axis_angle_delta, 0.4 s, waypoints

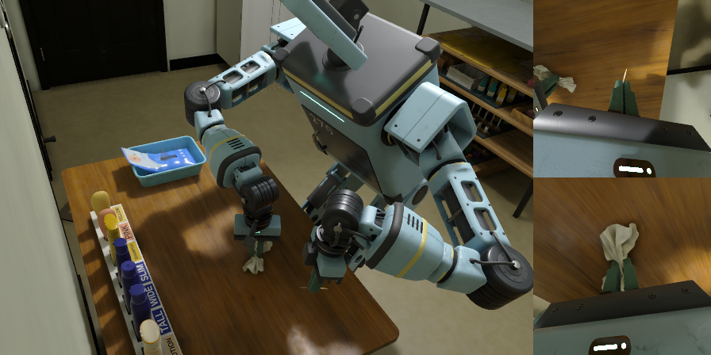R 419 94 715, -2 0 -100, 83 -56 -1, 7. L 422 313 831, 10 -5 -99, 50 87 0, 1. Base. Camera 899 719 1598, -48 -61 -62, -82 57 7

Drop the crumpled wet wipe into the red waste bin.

right position: 0.1 -0.1 4.5; rotation: 0.00 0.02 -1.00 0.4; gripper: 0.2
left position: 0.0 0.0 0.0; gripper: 0.0
base: 0.0 0.0 0.0
